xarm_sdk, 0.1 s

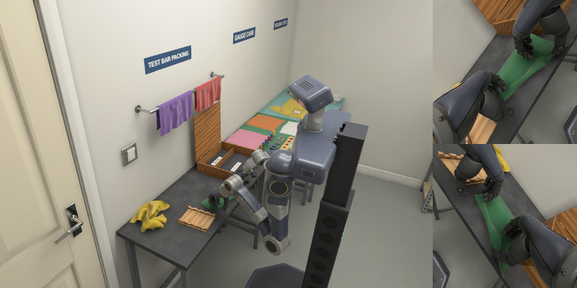R 383 -58 830, -2 -1 -100, 91 42 -2, 44, tips 15 17 124, 21 76 126, 4 76 125, -13 77 122, -27 79 109. L 394 88 830, -1 0 -100, -90 43 1, 44, tips 15 -17 124, 21 -76 125, 4 -76 125, -13 -76 121, -27 -79 110. Base. Camera -173 1129 1831, 44 -76 -48, -86 -50 1
right.set_servo_cartesian([382.6, -57.7, 829.6, -179.0, 0.0, 115.1])
right.set_gripper_position(386)
right.move_thumb(14.7, 17.4, 124.3)
right.move_index(20.8, 75.9, 125.6)
right.move_middle(3.7, 76.2, 125.5)
right.move_ring(-12.8, 76.9, 121.8)
right.move_little(-27.5, 79.1, 109.4)
left.set_servo_cartesian([393.6, 87.9, 829.7, 179.2, -0.2, -115.3])
left.set_gripper_position(386)
left.move_thumb(15.0, -17.5, 124.4)
left.move_index(21.2, -76.0, 125.3)
left.move_middle(4.1, -76.1, 125.0)
left.move_ring(-12.8, -76.3, 121.4)
left.move_little(-26.9, -78.8, 109.6)
base.move(0.0, 0.0, 0.0)

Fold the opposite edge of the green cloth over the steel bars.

right.set_servo_cartesian([385.9, -55.7, 828.7, -177.3, 0.0, 114.9])
right.move_thumb(14.8, 17.5, 124.4)
right.move_index(20.7, 76.0, 125.5)
right.move_middle(3.8, 76.3, 125.5)
right.move_ring(-12.7, 76.4, 121.6)
right.move_little(-27.3, 78.4, 108.7)
left.set_servo_cartesian([398.1, 86.3, 830.9, 178.1, 0.2, -115.3])
left.move_thumb(15.1, -17.4, 124.4)
left.move_index(21.2, -76.1, 125.3)
left.move_middle(4.1, -75.9, 125.1)
left.move_ring(-12.8, -76.2, 121.4)
left.move_little(-27.6, -78.5, 109.6)
base.move(0.1, 0.0, 0.0)
